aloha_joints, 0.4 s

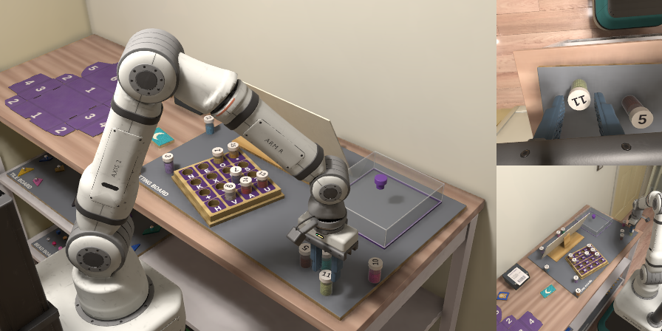R joints 49 17 118 0 45 -50, 346 -336 77, 0 0 -100, -1 100 0, 36. Torso joints 434. Base. Camera -397 -885 996, 57 58 -58, 68 -73 -5
[0.864, 0.300, 2.057, -0.001, 0.788, -0.877, 0.32, 0.434, 0.000, 0.000, 0.000]

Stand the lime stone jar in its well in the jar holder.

[0.862, 0.322, 2.069, -0.001, 0.754, -0.875, 0.32, 0.434, 0.000, 0.000, 0.000]
